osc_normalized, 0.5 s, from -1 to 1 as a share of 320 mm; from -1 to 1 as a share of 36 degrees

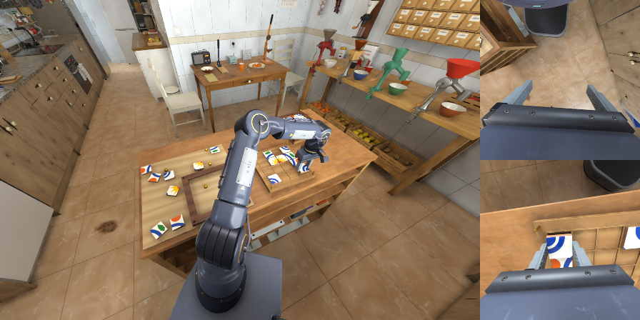R -222 -656 52, 0 0 -100, 84 54 0, 48. L 405 183 324, 0 0 -100, 0 100 0, 110. Base. Head -79 47. Camera -14 -80 666, 13 -67 -73, -98 -20 0

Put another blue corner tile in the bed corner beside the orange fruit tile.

[-0.001, 0.002, -0.031, 0.004, -0.002, -0.007, -0.14, 0.000, 0.000, 0.000, 0.000, 0.000, 0.000, -1.00, 0.000, 0.000, 0.000, 0.000, 0.000]
